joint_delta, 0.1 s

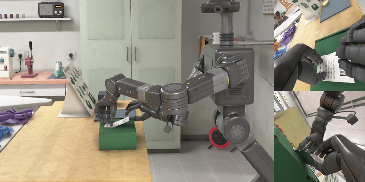R joints 38 -7 -83 92 -66 -103 56, 437 80 119, 79 -43 -43, 53 13 84, 15, tips 13 31 124, 21 61 125, 4 62 125, -12 61 122, -28 64 109. L joints 74 37 -74 88 88 -58 -20, 526 81 92, 2 -4 -100, -41 91 -4, 26, tips 15 -27 124, 21 -67 126, 4 -68 126, -12 -68 122, -27 -70 109. Torso joints 315. Base. Camera 468 1941 581, -3 -98 -19, -100 4 -1

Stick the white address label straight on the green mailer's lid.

R501506503506502502499499t502501501i500500500m500500500r500500500l500500500 L485502497497498514489501t498502501i500500500r500500500l500500500 B500500500
